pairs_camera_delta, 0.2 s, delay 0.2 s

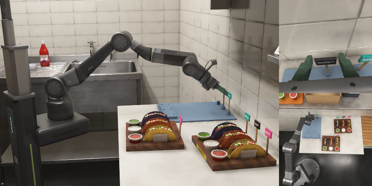R 429 -6 1695, 80 55 22, 8 27 -96, 54. Base. Camera 561, -2 -96 -27

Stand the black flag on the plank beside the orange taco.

position x=+2 y=+0 z=+0 grip=-24 | base forward=+0 left=+0 turn_left=+0.0
